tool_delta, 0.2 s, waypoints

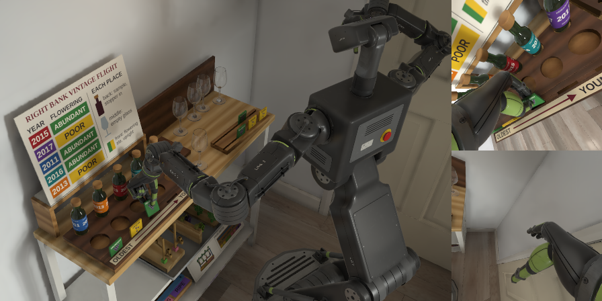R 499 924 1743, 0 100 0, -35 0 94, 96, tips 15 -12 123, 21 106 124, 4 106 125, -13 107 122, -28 104 102. L -195 1187 1138, 18 95 -26, 82 -29 -50, 1, tips 15 -37 124, 24 -52 126, 7 -54 125, -11 -43 56, -22 -42 51. Base. Camera 1256, 3 65 76, 100 -4 0

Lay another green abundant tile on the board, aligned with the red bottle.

R500500500500501500500 L503512503527501497499t504484494i497509497m499506497r501501500l501501501 B500500500
